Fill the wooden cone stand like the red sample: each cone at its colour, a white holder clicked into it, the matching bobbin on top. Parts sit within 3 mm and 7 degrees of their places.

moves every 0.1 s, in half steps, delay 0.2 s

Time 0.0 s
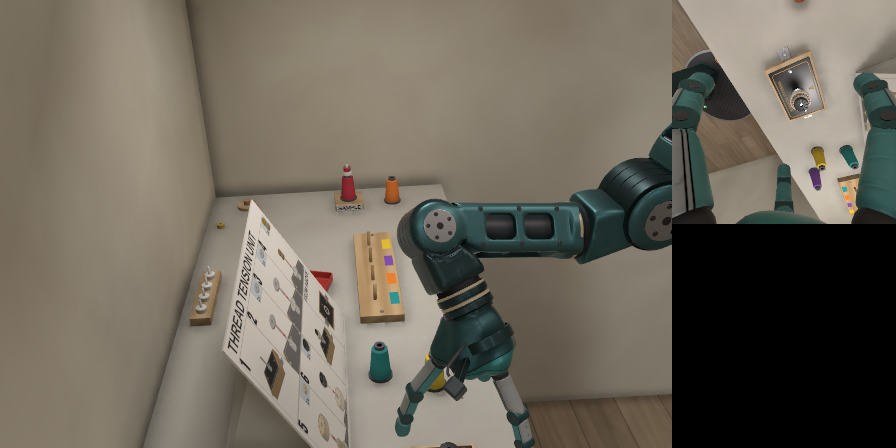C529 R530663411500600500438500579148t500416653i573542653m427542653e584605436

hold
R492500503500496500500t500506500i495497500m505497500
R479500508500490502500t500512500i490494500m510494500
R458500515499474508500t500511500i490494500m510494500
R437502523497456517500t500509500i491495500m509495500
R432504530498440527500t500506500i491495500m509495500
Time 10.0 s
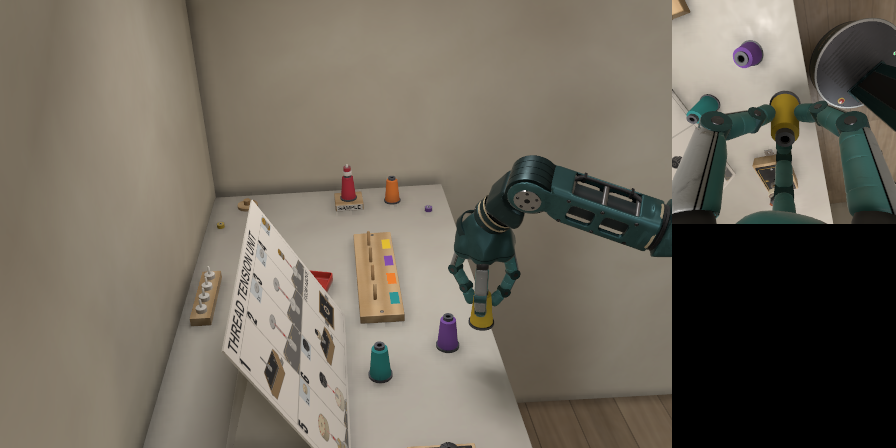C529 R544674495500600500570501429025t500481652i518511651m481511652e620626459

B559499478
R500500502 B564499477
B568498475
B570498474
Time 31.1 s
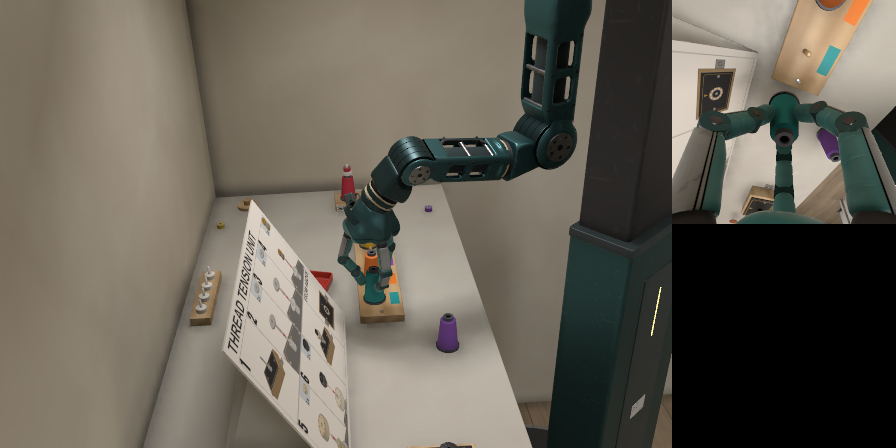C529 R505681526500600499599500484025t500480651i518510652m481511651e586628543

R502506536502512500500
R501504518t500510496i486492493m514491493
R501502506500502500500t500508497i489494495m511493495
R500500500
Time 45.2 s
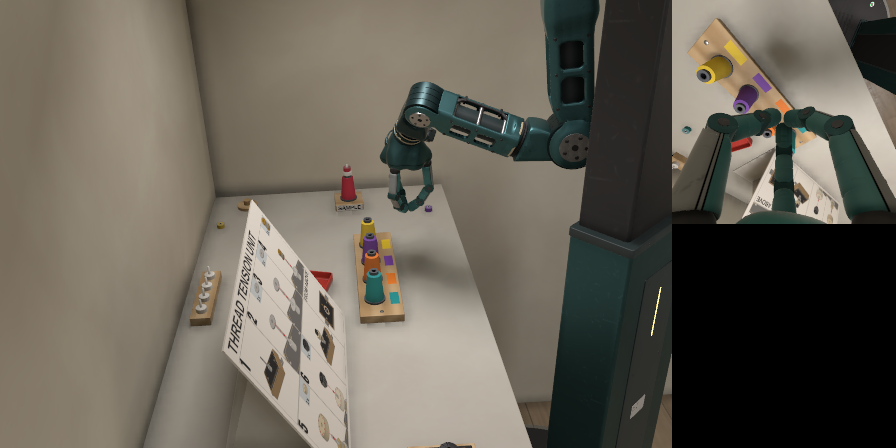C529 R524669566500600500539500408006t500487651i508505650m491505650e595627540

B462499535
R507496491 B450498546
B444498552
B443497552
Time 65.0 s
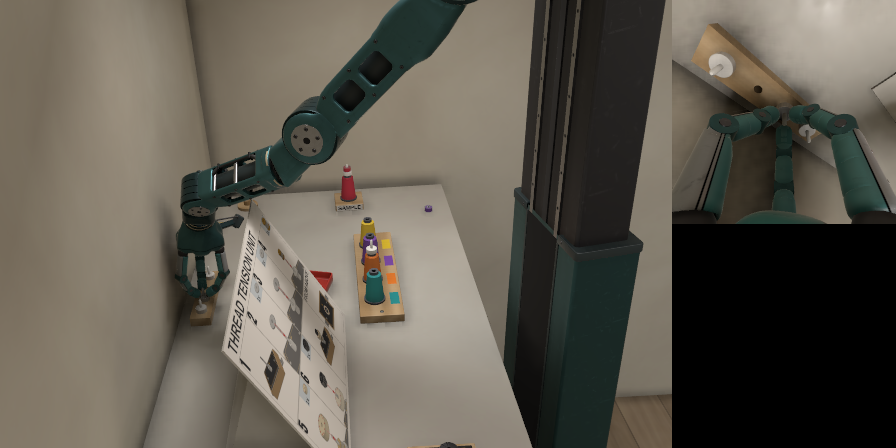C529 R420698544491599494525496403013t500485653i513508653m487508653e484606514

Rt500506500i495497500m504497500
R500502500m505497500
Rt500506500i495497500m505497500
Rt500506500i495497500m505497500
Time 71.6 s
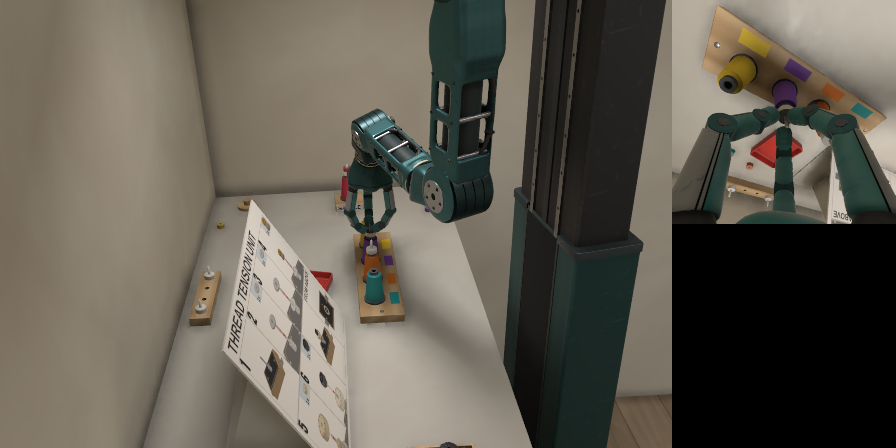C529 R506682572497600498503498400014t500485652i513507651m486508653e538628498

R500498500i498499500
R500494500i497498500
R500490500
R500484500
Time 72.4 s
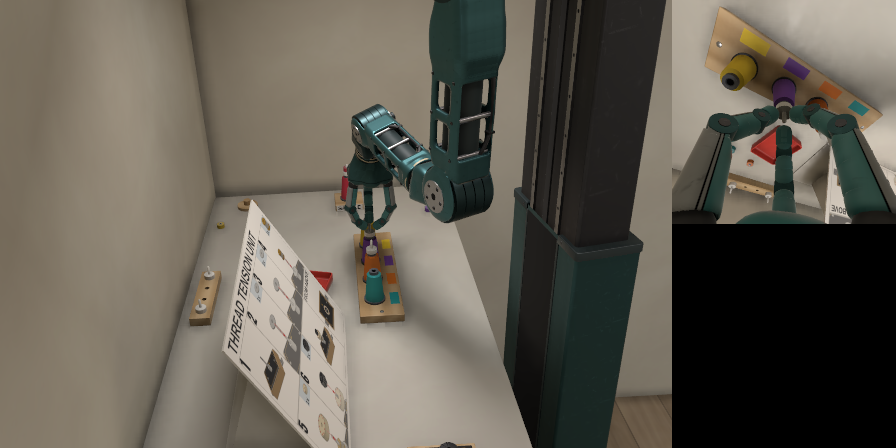C529 R505679572497600498503498400014t500485653i513508653m487508653e538628498

R426484470498496500500
R411486464498494502500
R404492461498492502500
R400496462498492502500
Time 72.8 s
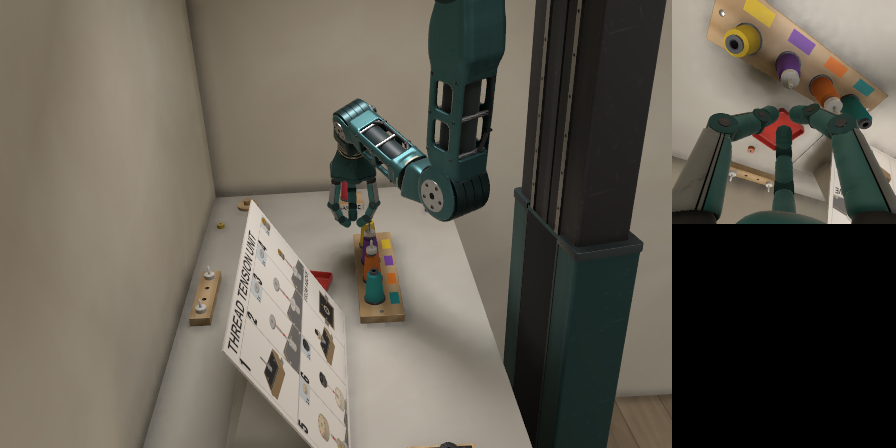C529 R493675567497600497505497400014t500485653i513508653m487508653e535628501

R400502462498492502500
R400510462496494503500
R402514462496494503500
R402518462
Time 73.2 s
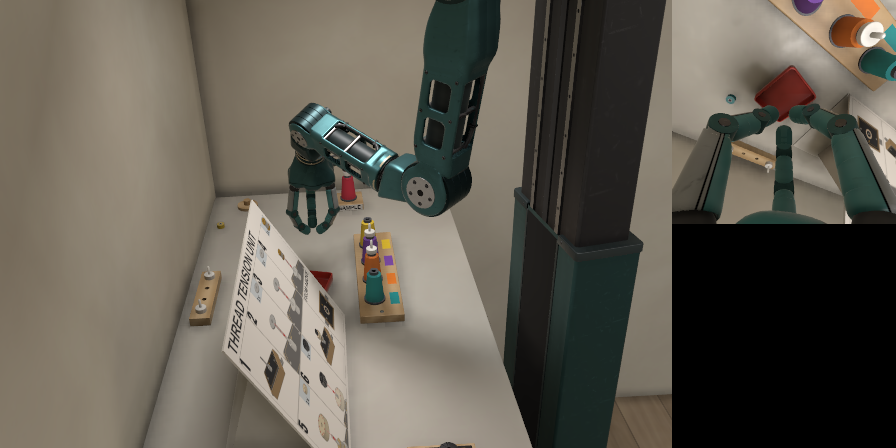C529 R469676558496600496511496401014t500485653i513508653m487508653e527627505

R404522461498496502500
R406524459499496504500
R407526455497494505500
R409530455498492502500
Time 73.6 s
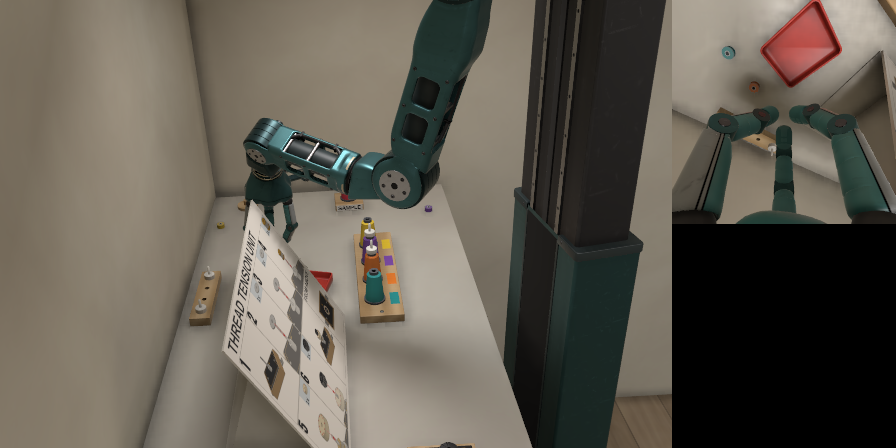C529 R451680551495600494514495401014t500485653i513508653m487508653e514623508

R413532454498492502500
R422530458498494502500
R435526464500494502500
R453520475
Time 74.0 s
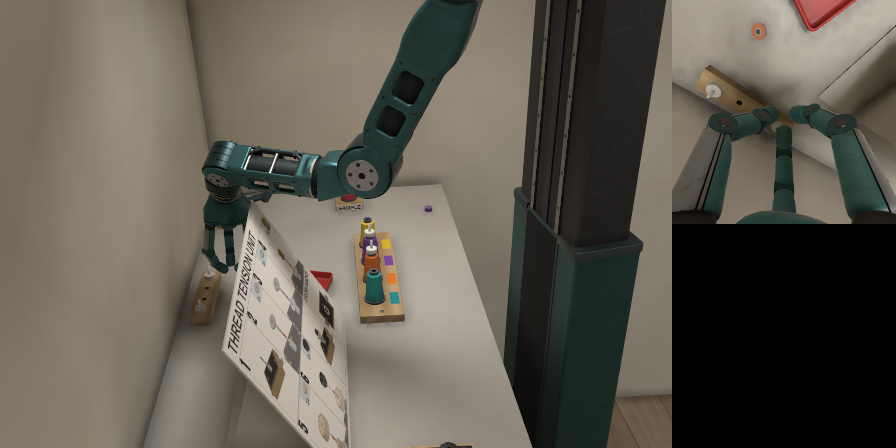C529 R430687541494600493520494402014t500485653i513508653m487508653e500618509

R471516485498500502500
R487508492
hold
hold
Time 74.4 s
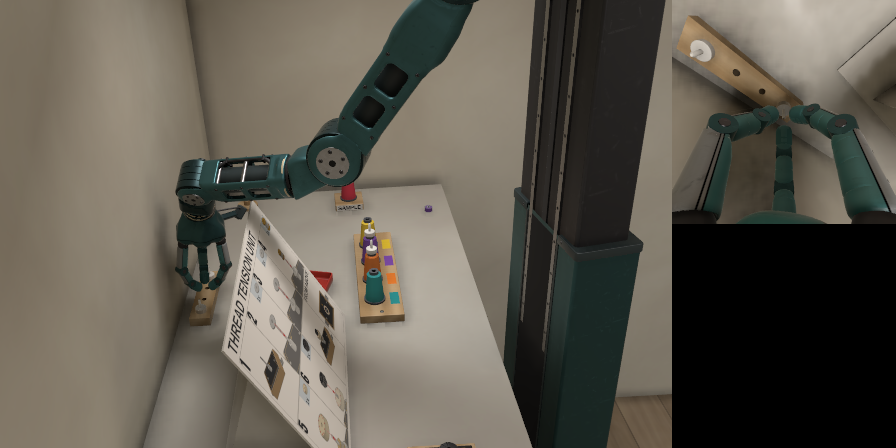C529 R423690537493599492521494402014t500485653i513508653m487508653e492613509

hold
R495508497
R490516491
R490526490
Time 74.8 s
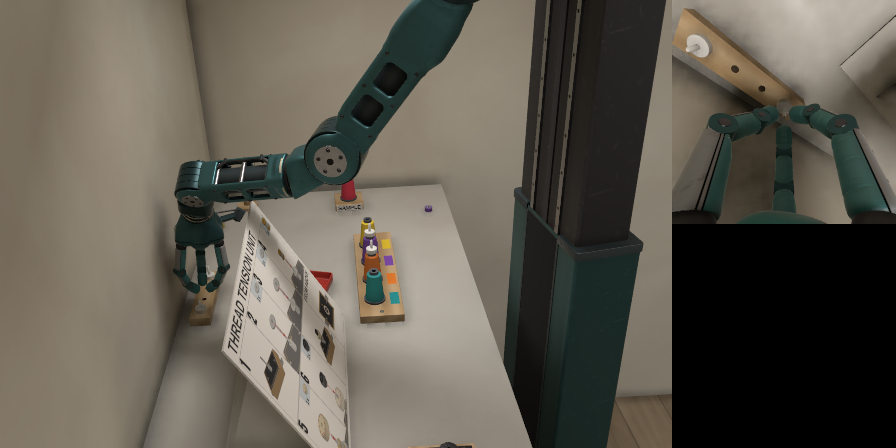C529 R423691537493599492521494402014t500485653i513508653m487508653e492613509

R492532491
R493528495
R497520496
R500510498
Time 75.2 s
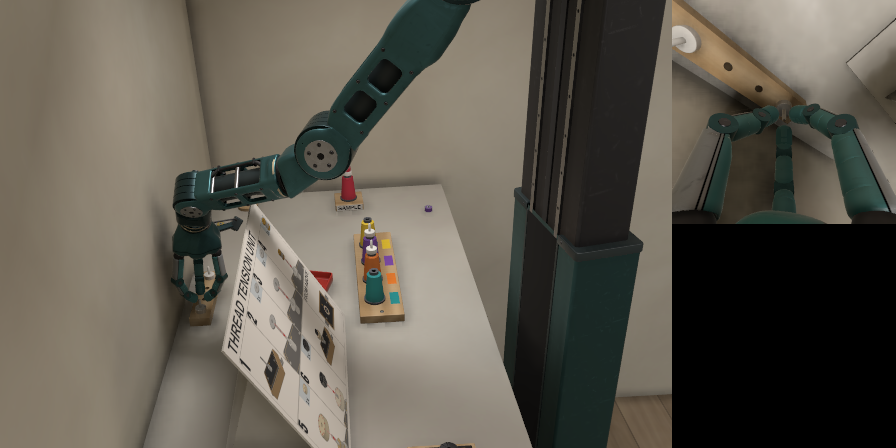C529 R421696535493599492521494402014t500485653i513508653m487508653e486609509

hold
hold
Rt500504500i497498500m503498500
Rt500506500i495497500m505497500
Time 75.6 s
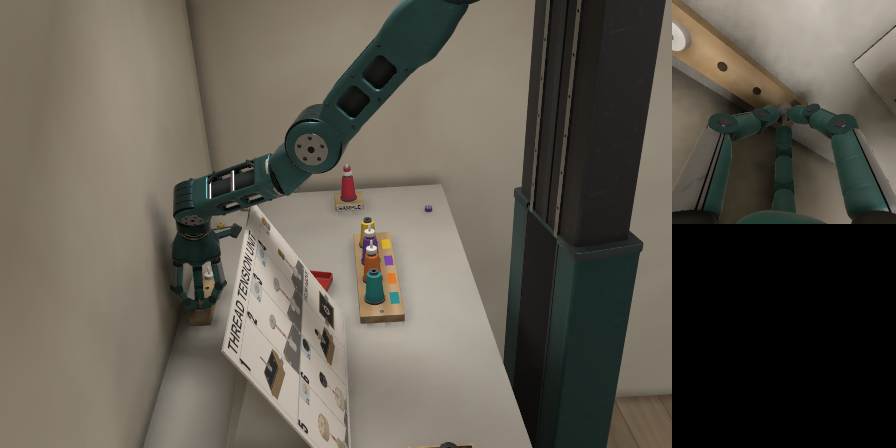C529 R421698535493599492521494402014t500485653i513508653m487508653e485608509

R500502500t500506500i495497500
Rt500506499i494497499m505497499
Rt500506499i494497499m505497499
Rt500503499i496498498m504498498
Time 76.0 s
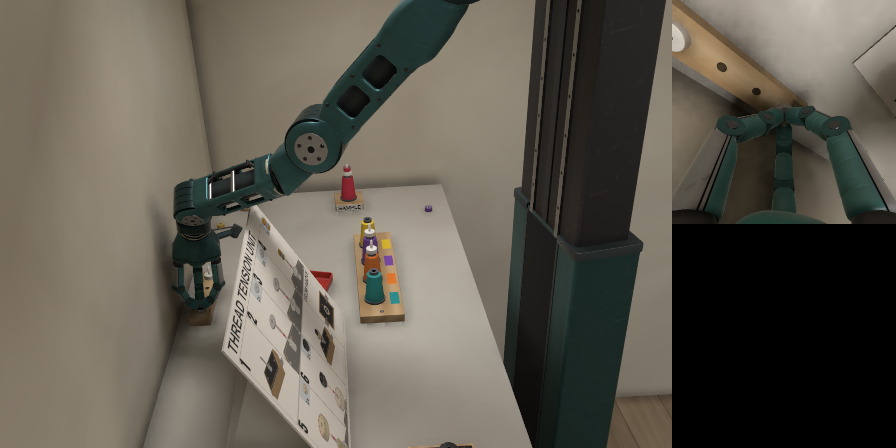C529 R421698535493599492521494402002t500491653i508505653m491505653e485608509

Rt500508495i489494492m511494493
Rt500513492i482490487m518490488
Rt500515491i481489486m519489487
hold
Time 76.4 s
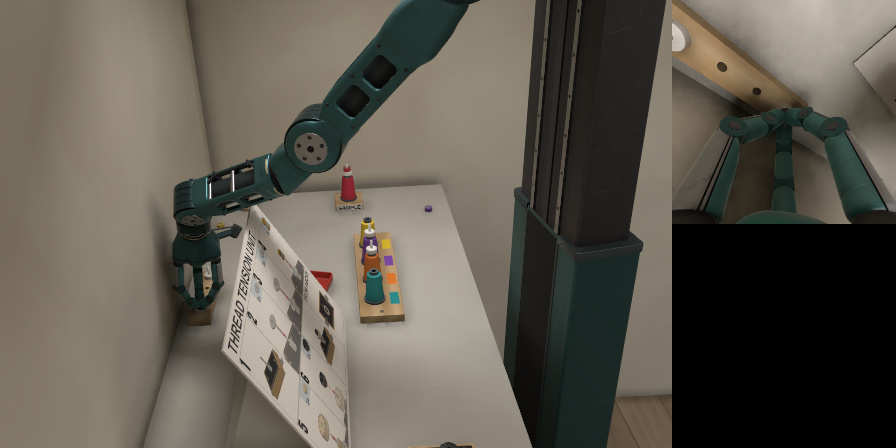C529 R421698535493599492521494402000t500493652i507504652m493504652e485608509

R500492500
R500484500
R502476500
R504470501
R518470511
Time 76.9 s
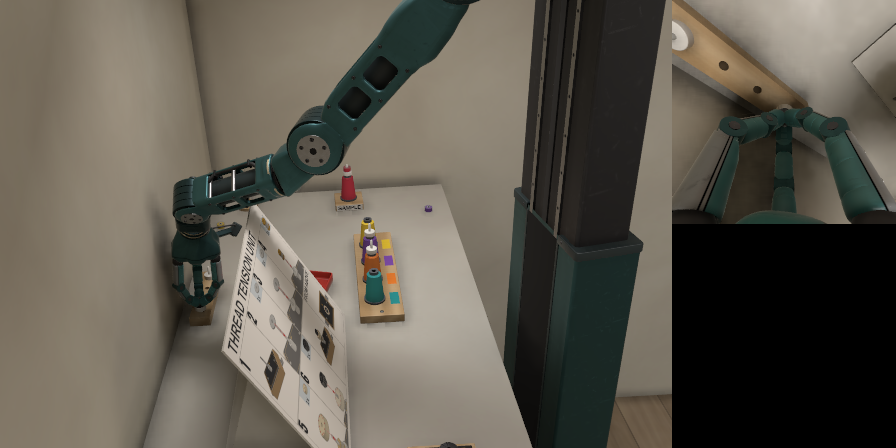C529 R421695535493599492521494402000t500493652i507504652m493504652e487610509

R537472524502498500500
R562472540502500498500
R578470554502504498500
R587470560502506498500
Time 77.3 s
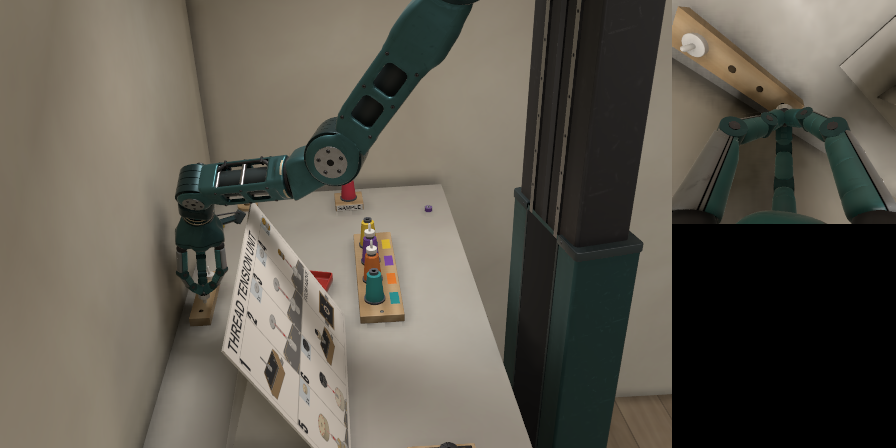C529 R426690538493600493522495402000t500493652i507504652m493504652e498617508

R592472562502506498500
R594474563502506498500
R592474564501504496500
R592474564503502495500
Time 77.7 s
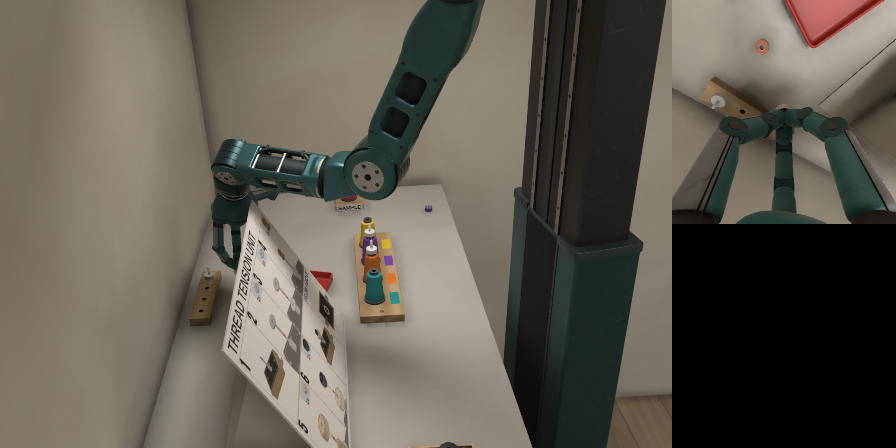C529 R445683550494600494517495402000t500493652i507504652m493504652e513623509

R592476564
R592480564503500495500
R592482564505500495500
R594486563505504495500
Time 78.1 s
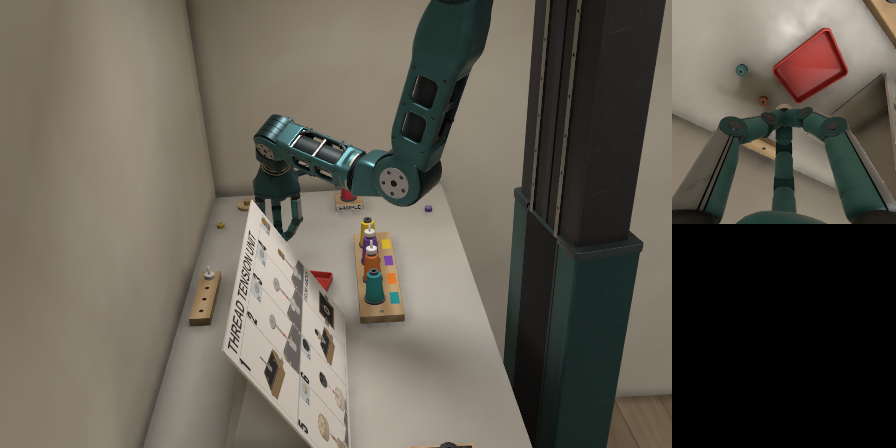C529 R464678564496600496516496401000t500493652i507504652m493504652e523625509

R596490563503510495500
R595490561503518495500
R595490559503522495500
R590492552502522498500
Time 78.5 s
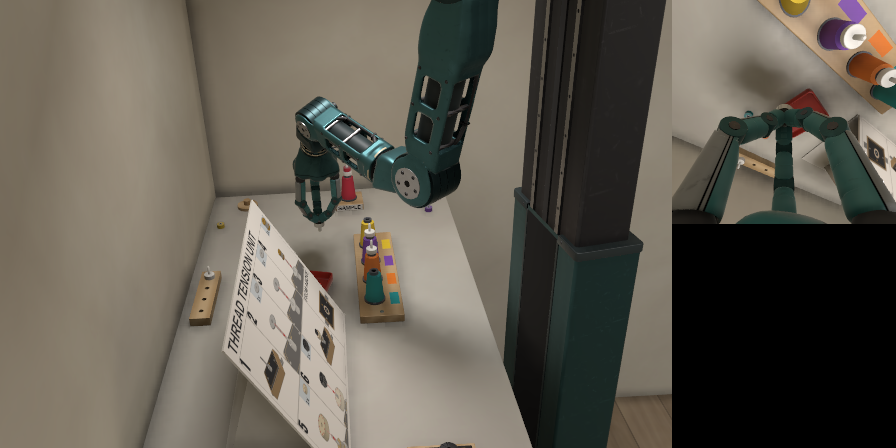C529 R487675579499600499509499400000t500493652i507504652m493504652e529626510

R579492546502522498500
R556496533502516498500
R536500522502508498500
R516502511
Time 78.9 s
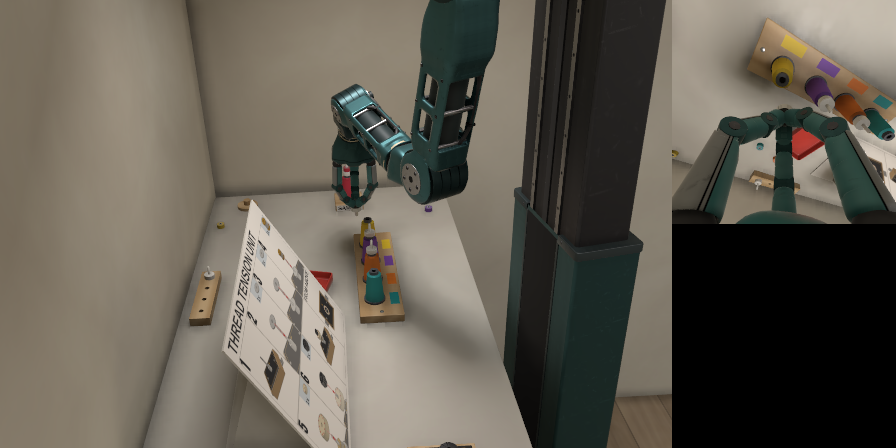C529 R502674588500600499495499400000t500493652i507504652m493504652e531626512

R505500503
hold
Ri482490488m519489487
hold
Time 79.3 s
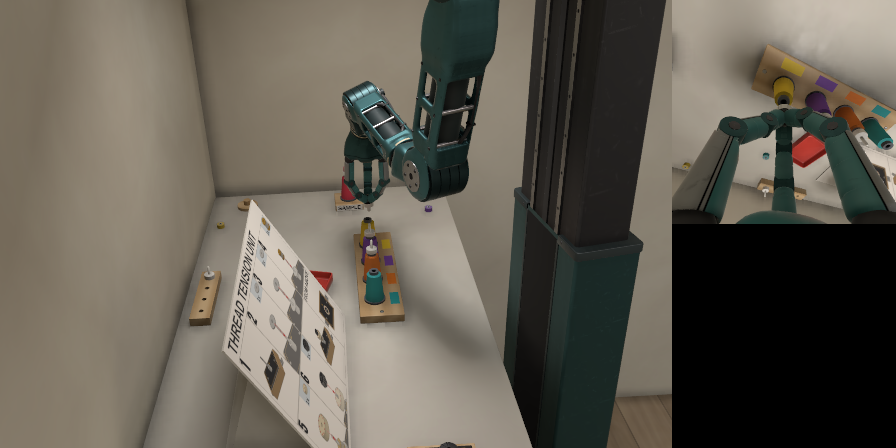C529 R506674590500600500493500400000t500493652i507504652m493504652e531626513

R498502500497500505500
R498504500495502509500
R498510500497502509500
R500516500499500504500
R500518500
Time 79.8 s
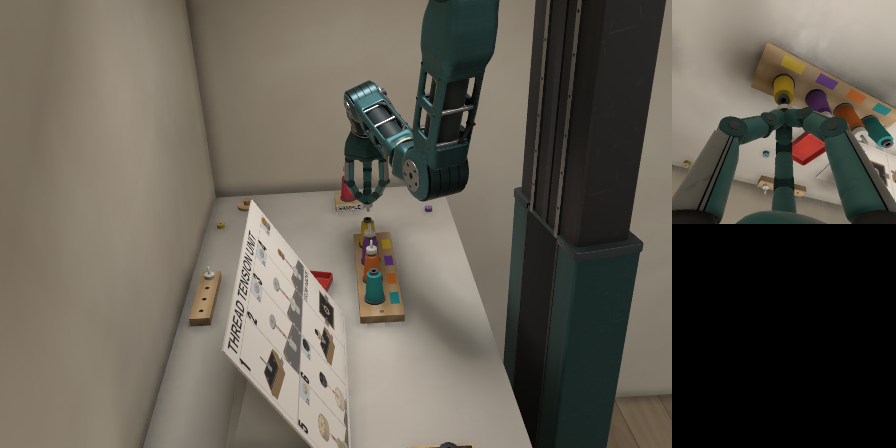C529 R505674590496600498493498400000t500493652i507504652m493504652e532626513

R500518500
R500520500
R500520500
R500520500
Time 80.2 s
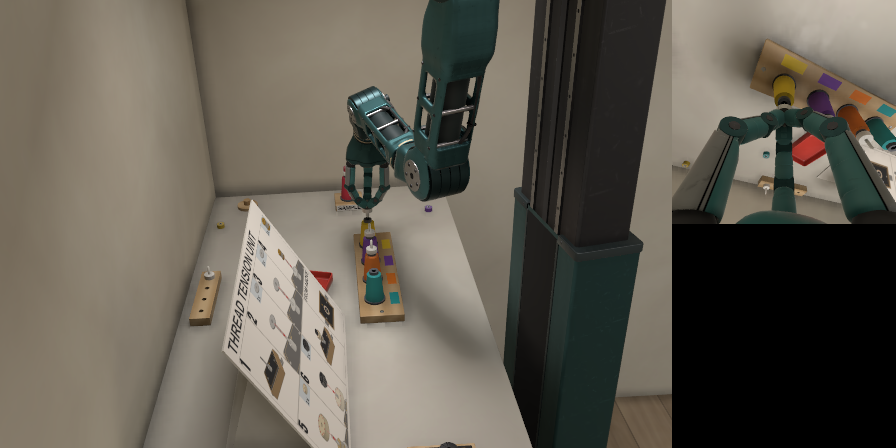C529 R505678590495600498493497400000t500493652i507504652m493504652e532626513

R500524498
R500526498
R501530496
R499526496
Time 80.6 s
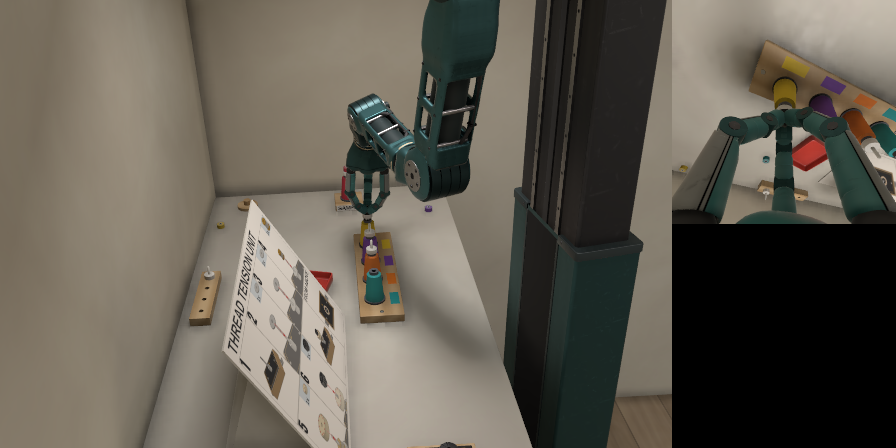C529 R505681590495600498493498400000t500493652i507504652m493504652e532626513

hold
hold
R500512498t500507496i490494494m510494494
R500504498t500499500i499500500m501500500
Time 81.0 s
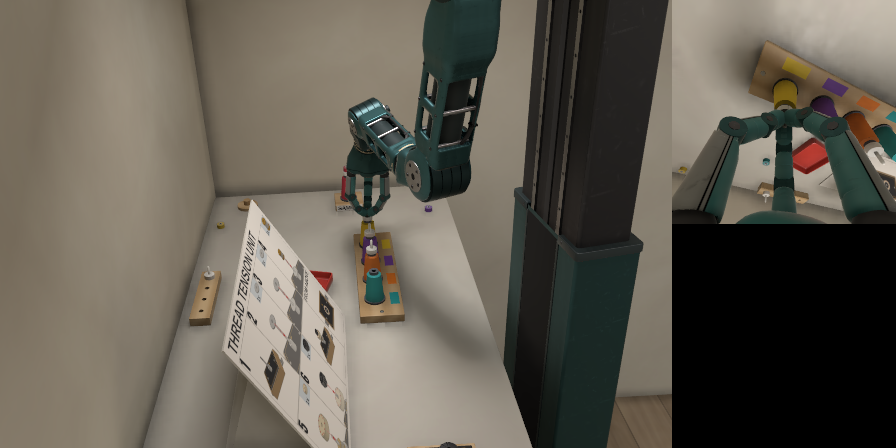C529 R505682590495600499493499400000t500493652i507504652m493504652e532626513

R500502498i501500500m499500500
Rt500499500i501501500m499501500
Rt500498500i502501500m499501500
Rt500497500i502501500m498501500
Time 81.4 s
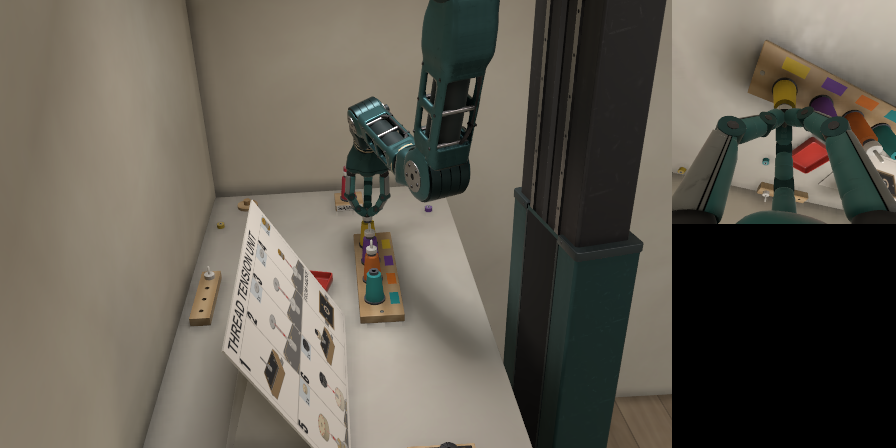C529 R505682590495600498493498400002t500491652i508505652m491505653e532626512

Rt500494500i505503501m496503500
R500502500i506504501m495503500
Ri507504501m495503500
Ri507504501m499501500
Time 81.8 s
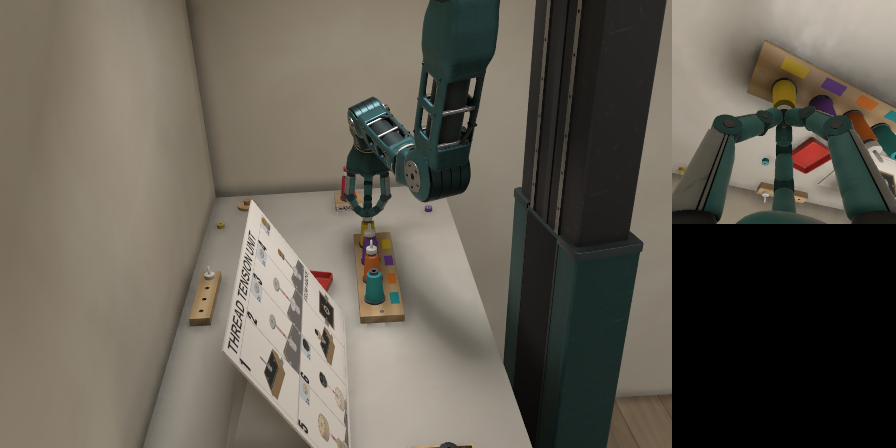C529 R505682590495600498493497400008t500487652i510506651m489507652e532626512

Ri506503502
hold
Ri502501502
Ri498499500
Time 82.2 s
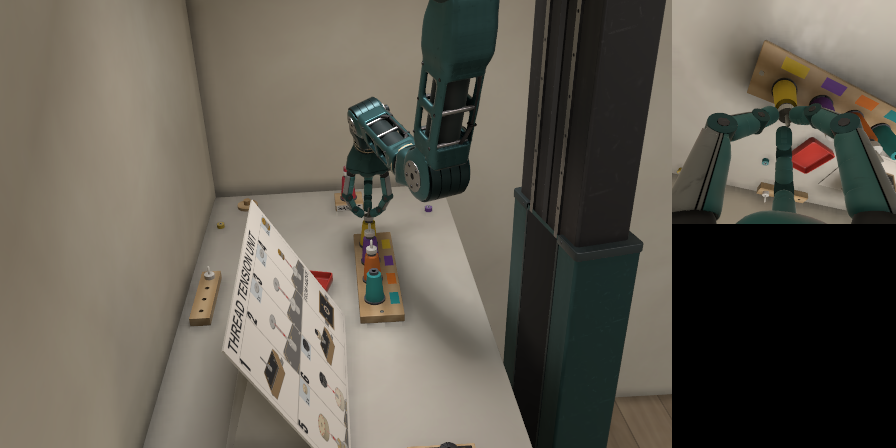C529 R505683590495600498493497400016t500485652i516509652m486508652e532626512

Ri497498499
R500494500
R500490500i498499500
R500484500
R500480498
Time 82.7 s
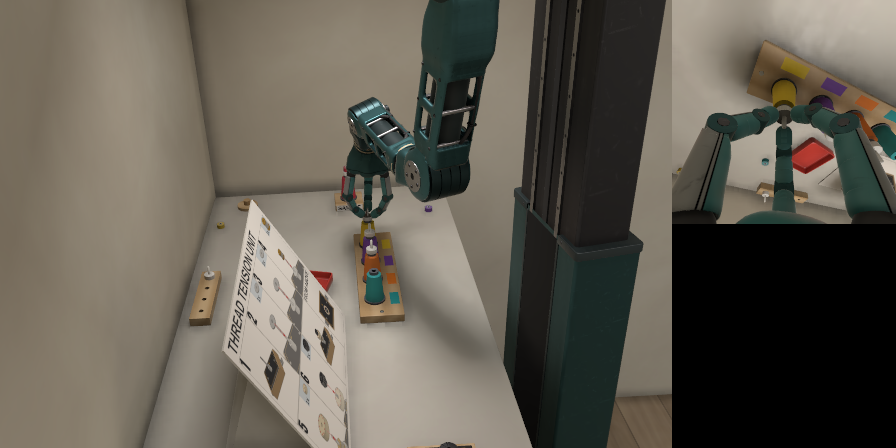C529 R505682590495600498493497400015t500485652i514508652m486508652e532626512

R494478487500498500500
R487478470500494500500
R477474447500488500500
R470468430500484500500
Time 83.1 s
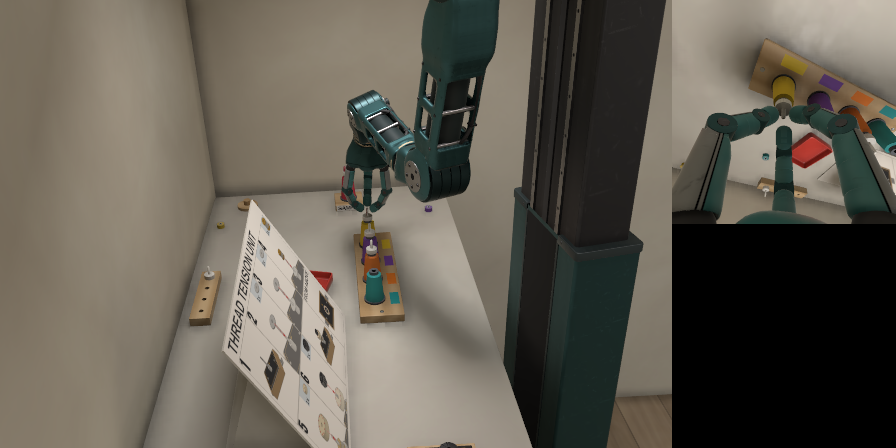C529 R504677587495600498495498400014t500485652i513508653m486508652e532626510

R466466417502480500500
R460466409502476500500
R460466407500472498500
R460464407500472498500
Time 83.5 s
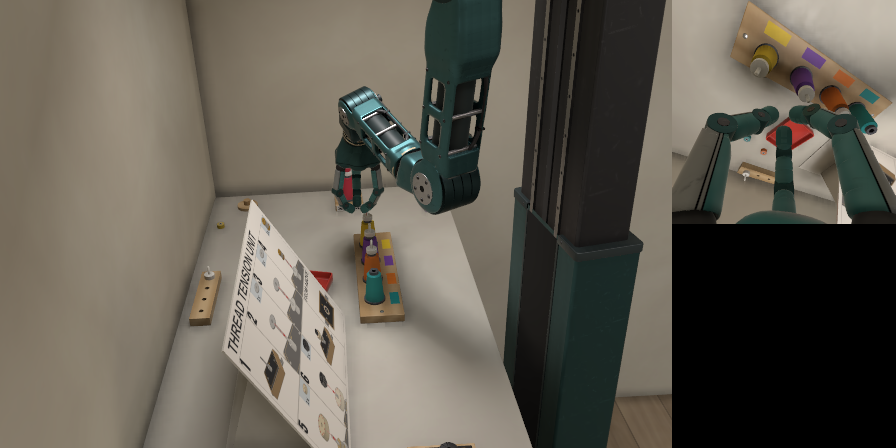C529 R498671573496600499507499400014t500485652i513508653m486508652e536628500

R458464408500472500500
R458464408500474500500
R458462410500474498500
R456462408500474498500
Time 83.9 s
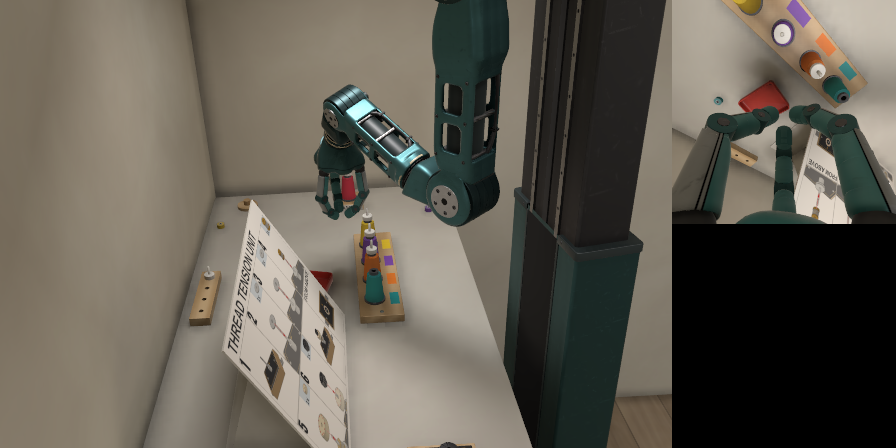C529 R488662551498600500529501404014t500485652i513508653m486508652e542628494

R456464408500474498500
R456464408498478498500
R458464408498486498500
R458466410498492498500
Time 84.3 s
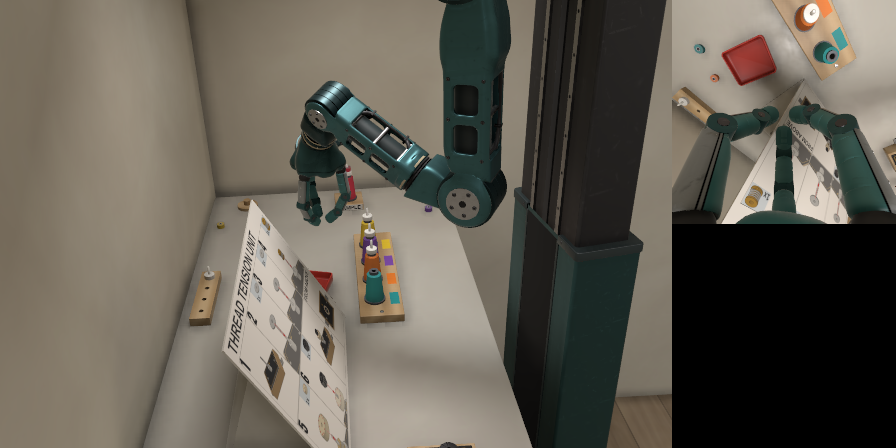C529 R480655534499600501544501410014t500485652i513508653m486508652e542628496

R462470417500494498500
R468474428498494500500
R477482447498494500500
R484488466498494500500
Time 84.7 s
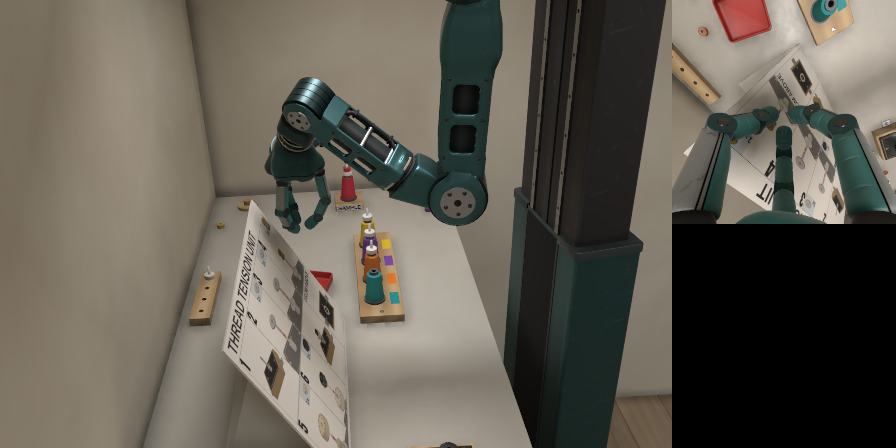C529 R472649516500600501550501413014t500485652i513508653m486508652e535628497

R491494485
R497498496
R500500500
hold
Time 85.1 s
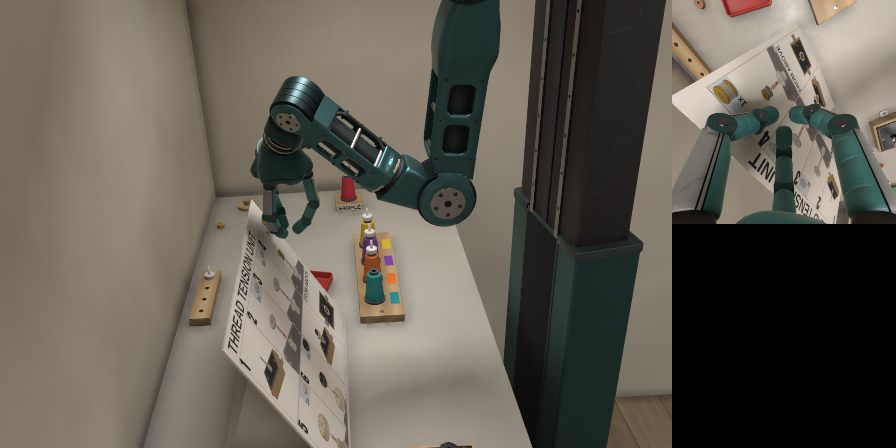C529 R469646510500600500553500415014t500485652i513508653m486508652e532628497

B499500501
B492500508
B478500521
B462499535
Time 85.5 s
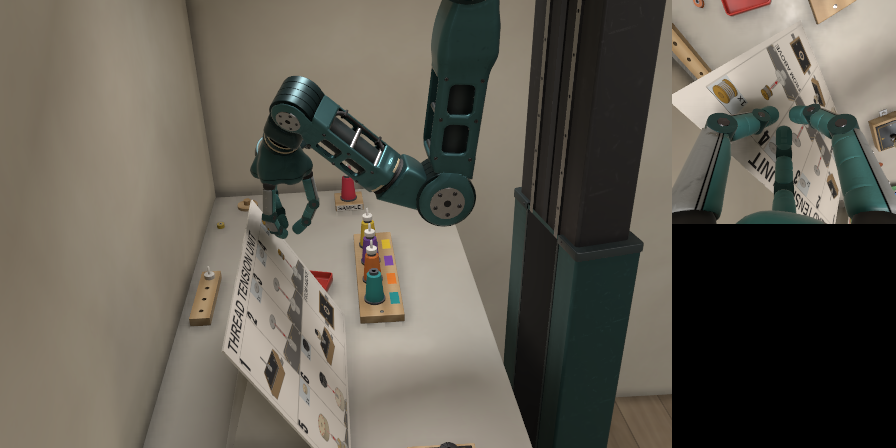C529 R470647509500600500553500415014t500485652i513508653m486508652e533628497

R512496500 B450498547
B444497554
R508496501500498500500 B443497554
B447498549
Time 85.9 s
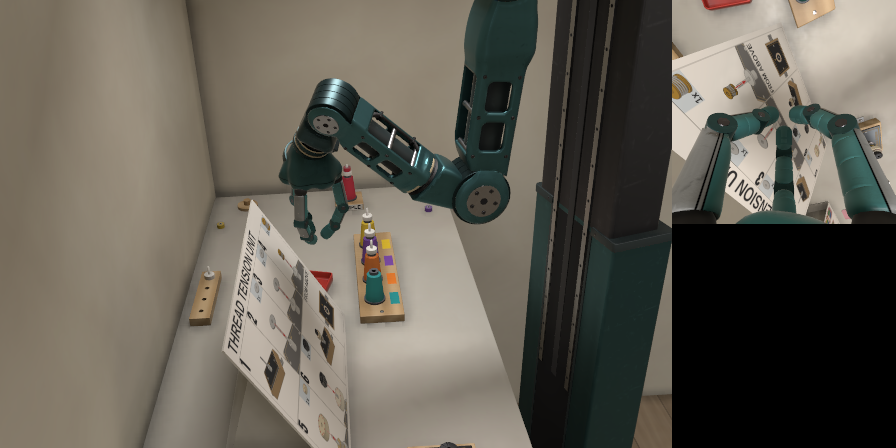C529 R489646502500600500563500423014t500485652i513508653m486508652e552628498

B455498540
B469499529
R494502499 B485499514
R494502499500502500500 B492500497
